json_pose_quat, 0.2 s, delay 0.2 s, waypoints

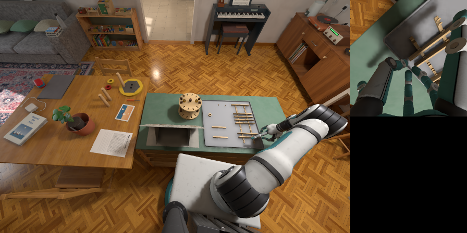R 524 -392 65, 1 16 -99, 99 15 3, 14, tips 0 -15 147, 112 -37 129, 9 12 147, -9 12 146, -111 -36 131. Base. Camera 9 198 995, 50 11 -86, 20 -98 0
{"arm": {"position": [0.524, -0.392, 0.065], "rotation": [0.048, -0.647, -0.758, -0.064], "gripper": 0.014, "thumb": [0.000, -0.015, 0.147], "index": [0.112, -0.037, 0.129], "middle": [0.009, 0.012, 0.147], "ring": [-0.009, 0.012, 0.146], "little": [-0.111, -0.036, 0.131]}, "base": [0.000, 0.000, 0.000]}

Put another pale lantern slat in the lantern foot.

{"arm": {"position": [0.524, -0.387, 0.061], "gripper": 0.015, "thumb": [0.000, -0.016, 0.147], "index": [0.112, -0.036, 0.130], "middle": [0.010, 0.012, 0.147], "little": [-0.113, -0.037, 0.129]}}
